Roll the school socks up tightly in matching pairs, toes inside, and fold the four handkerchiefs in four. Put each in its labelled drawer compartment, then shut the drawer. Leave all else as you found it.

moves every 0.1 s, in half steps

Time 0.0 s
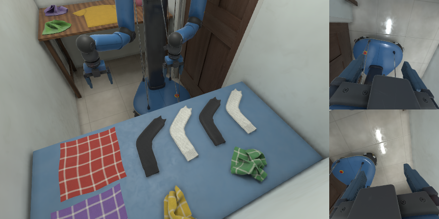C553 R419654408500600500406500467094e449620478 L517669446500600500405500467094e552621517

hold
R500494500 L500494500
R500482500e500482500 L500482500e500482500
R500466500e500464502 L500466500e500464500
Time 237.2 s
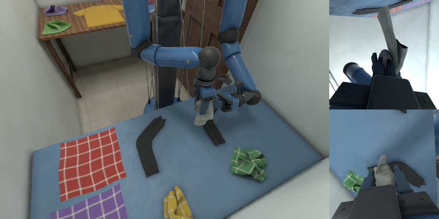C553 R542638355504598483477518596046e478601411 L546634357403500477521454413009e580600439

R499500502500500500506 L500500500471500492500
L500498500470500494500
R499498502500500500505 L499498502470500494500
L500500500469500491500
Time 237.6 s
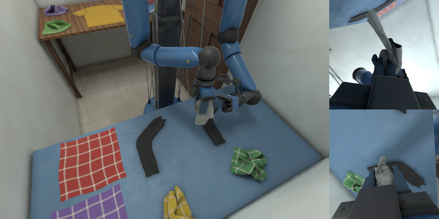C553 R542638355504598483477518596042e477601411 L546634357403499477518435426009e580600439

L500500500469500491500
L500498500470500494500
L500498500470500494500
L500500500469500491500
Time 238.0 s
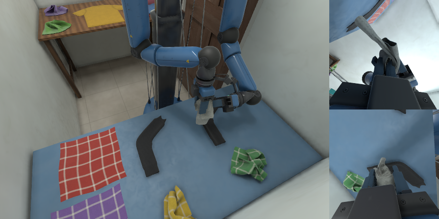C553 R542638355504598483477518596042e477601411 L546634357403499477514419443009e581600439

L499500502469500491500
R501498503 L499500502470500494500
R501498503500500500497 L499500502468500493500
R499498502502500501508 L499500502469500491500
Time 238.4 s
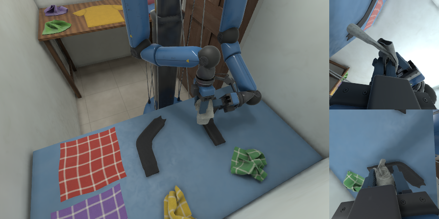C553 R542638355504598482477519596043e477601411 L546634357403499477510408462009e581600439

L498500499469500491500
L498500499467500490500
R502500501503500499508 L498500499467500490500
L498500499468500493500
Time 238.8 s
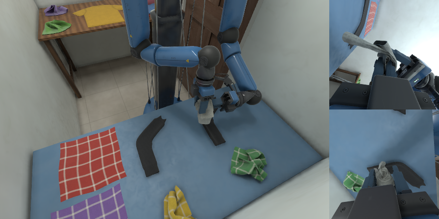C553 R542638355504598482477518596042e477601411 L546634357403500477504401484009e581600439

R501498503500500500507 L497500501468500493500
L497498501469500491500
L498498499469500491500
L498500499468500493500
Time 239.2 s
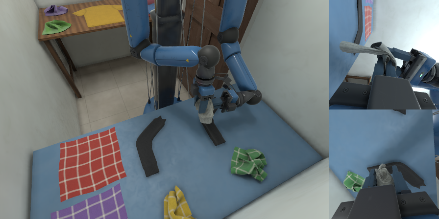C553 R541638356504598482477519596040e477601411 L546634357403500477498400507009e581600439

R503500503 L496500498468500493500
L496500498471500492500
L497498501475500493500
R501498503503500499500 L497498501480500496500
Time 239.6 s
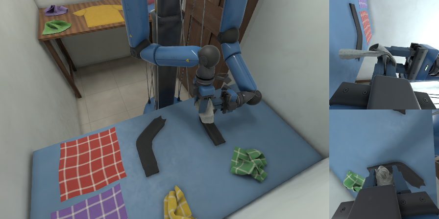C553 R541638356504598482477519596040e476601412 L546634357403500477494404528009e581600439

L496498498486500496500
L496498498493500497500
hold
L498500499
hold
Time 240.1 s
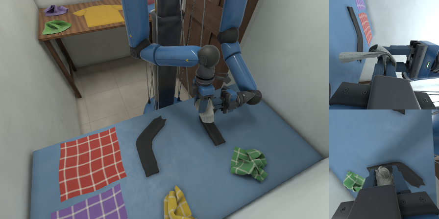C553 R541637356504598482477518596040e476601412 L546634357403500477492406533009e581600439

R502500501502500501490
hold
hold
R504500502501500498506
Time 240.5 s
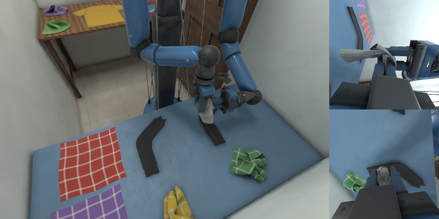C553 R541637356504598482477518596032e477601411 L546634357403500477492406533009e581600439

hold
hold
hold
hold
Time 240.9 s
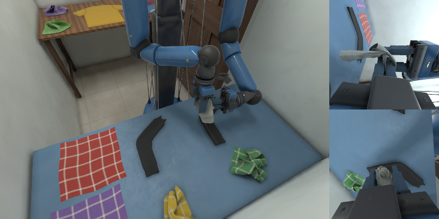C553 R541637356504598482477518596039e477601411 L546634357403500477492406534009e581600439

hold
hold
hold
hold
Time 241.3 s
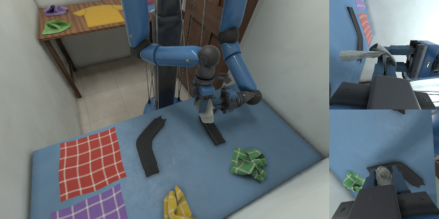C553 R541637356504598482477518596039e477601411 L546634357403500477492406534009e581600439

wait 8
R502500501502500501497
hold
hold
hold
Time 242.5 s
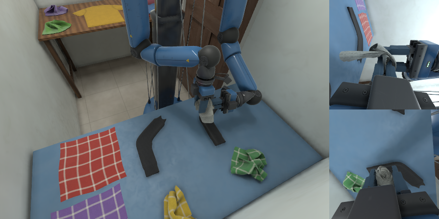C553 R541638356504598483477517596037e477601411 L546634357403500477492406533009e581600439

R502498501501500498497
hold
hold
hold
L496500498500500500510
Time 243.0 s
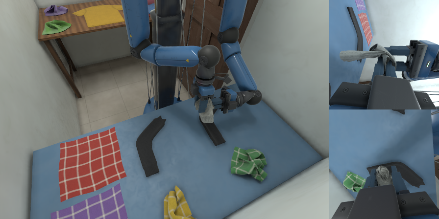C553 R541637356504598483478518596036e477601411 L546634357403500477492406533009e581600439

L496500498500500500505
hold
R502500501500500500497 L498498499
hold
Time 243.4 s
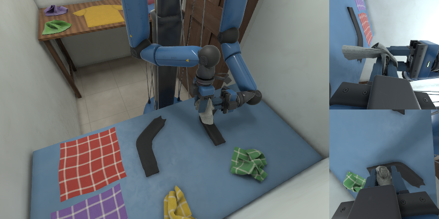C553 R541637356504598483478518596035e477601411 L546634357403500477492406534014e581600439

hold
hold
hold
hold
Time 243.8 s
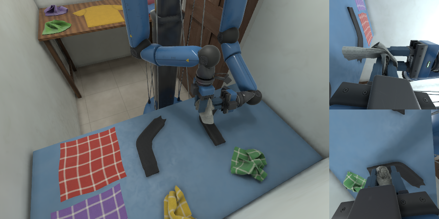C553 R541637356504598482478518596033e477601411 L546634357403500477492406534014e581600439

R502500501501500498497
hold
R502500501500500500497
hold
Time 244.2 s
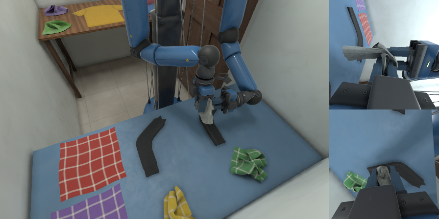C553 R541637356504598482478518596030e477601411 L546634357403500477492406534014e581600439

R503500503502498501497
hold
hold
R502500501501500498500
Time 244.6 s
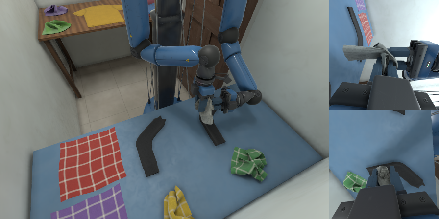C553 R541637356504598482477518596029e477601411 L546634357403500477492406534014e581600439

hold
hold
R504500502502500501497 L504498500
L512498503
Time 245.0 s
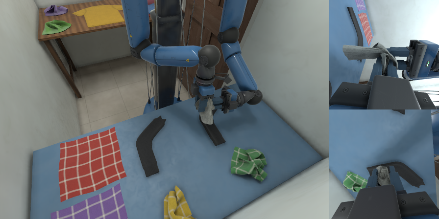C553 R542637356504598483477518596028e477601411 L547634358403500477492406534014e581600439

L520500504
L527500507
R498500499500500500497 L535500509
L537500509502500501503
